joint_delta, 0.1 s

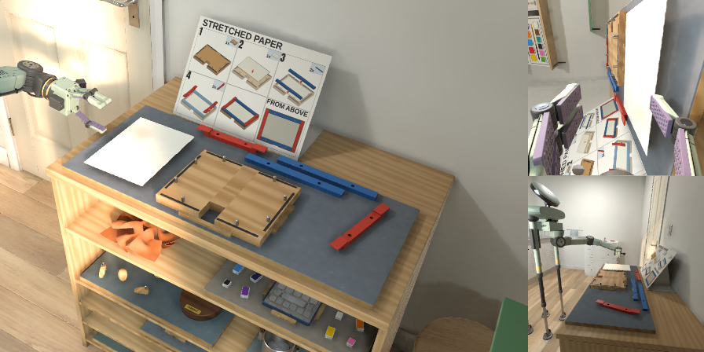R joints -60 92 113 56 -5 88 17, 802 130 96, 11 -98 -17, -2 17 -99, 79. Torso joints 619. Base. Camera -107 -880 981, 68 37 -63, 53 -84 8

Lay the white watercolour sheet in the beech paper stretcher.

R503491501501505493506481
